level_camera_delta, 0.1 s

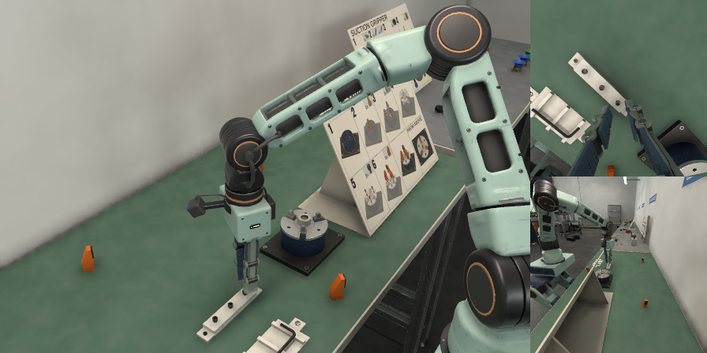R -33 663 691, 0 100 0, -39 0 92, 26. Base. Camera 1573, 0 54 84, 100 0 0

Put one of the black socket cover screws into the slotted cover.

R499504498499500501500 B500500500
